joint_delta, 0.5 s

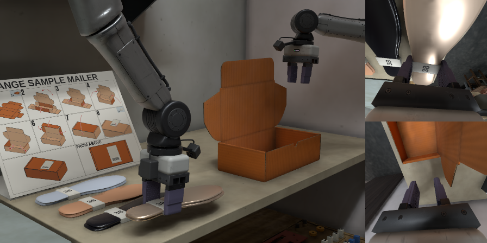R joints 8 44 -42 129 44 -95 -48, 295 -204 1034, -4 12 -99, 97 25 -1, 35. L joints -12 71 -78 107 1 -40 7, 23 431 849, -2 9 -100, -98 -20 0, 54. Torso joints 596. Base. Camera -760 857 1193, 84 -51 -20, -52 -85 -1

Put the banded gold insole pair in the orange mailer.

R499500500499499501500500 L566477487650560320475486 B500500500
